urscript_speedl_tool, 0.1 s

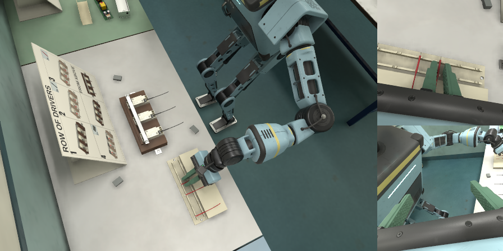R -1 657 883, 77 35 -53, -59 10 -80, 110. L 79 974 246, -59 75 -28, -42 0 91, 13. Base. Camera 1005, 8 90 43, 100 -9 0

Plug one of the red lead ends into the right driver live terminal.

speedl(in_tool([0.000, 0.000, 0.000, 0.00, 0.00, 0.00]), a=5) # right
rq_move(0) # right
speedl(in_tool([-0.004, 0.000, 0.004, -0.02, 0.03, -0.02]), a=5) # left
rq_move(232) # left
set_base([0.000, 0.000, 0.00])
